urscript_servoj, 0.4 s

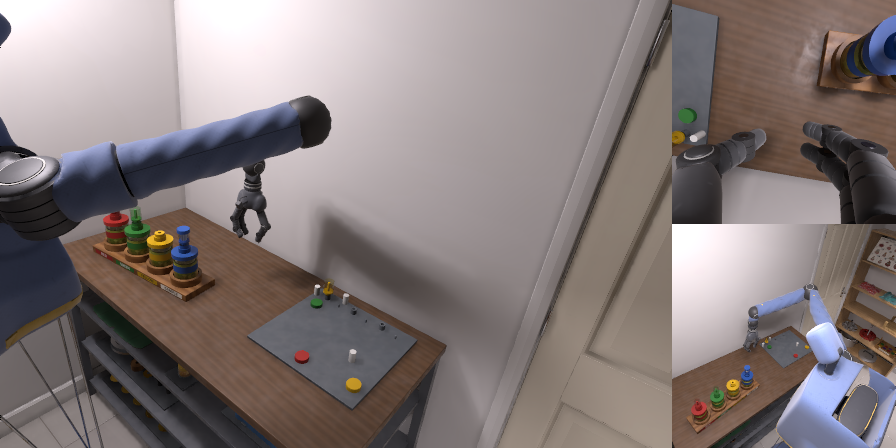R joints 111 38 -121 106 -67 11 67, 751 -223 221, 0 3 -100, 2 100 3, 46, tips 0 -35 177, 15 34 178, -15 33 178. Torso joints 799. Base. Camera -346 -1066 951, 82 38 -44, 46 -88 10
servoj([1.9324, 0.6648, -2.1151, 1.8579, -1.1662, 0.1950, 1.1703])
rq_move(178)
set_thumb([0.000, -0.035, 0.177])
set_index([0.015, 0.034, 0.178])
set_middle([-0.015, 0.033, 0.178])
set_torso([0.799])
set_base([0.000, 0.000, 0.0000])

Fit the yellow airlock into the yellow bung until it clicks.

servoj([1.9373, 0.7610, -2.1800, 1.7636, -1.1582, 0.2018, 0.9796])
set_index([0.015, 0.034, 0.179])
set_base([0.000, 0.000, 0.0002])
